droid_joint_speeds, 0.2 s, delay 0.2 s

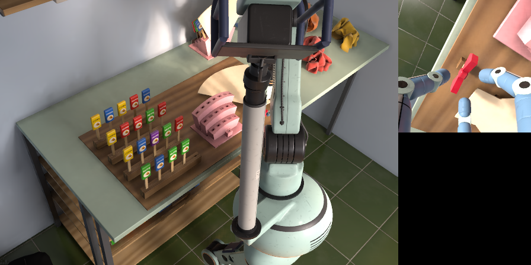R joints 46 22 126 12 27 -57, 254 -283 86, 0 -1 -100, 100 1 0, 44, tips 0 -30 147, 26 15 147, -26 15 146. Torso joints 271. Base. Camera -436 800 1242, 48 -50 -73, -67 -74 6

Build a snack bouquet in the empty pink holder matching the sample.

[0.00, 0.01, 0.00, 0.01, -0.01, 0.00, 0.75, 0.000, 0.030, -0.002, -0.026, -0.015, -0.002, 0.025, -0.016, 0.000, 0.000, 0.000, 0.000, 0.00]
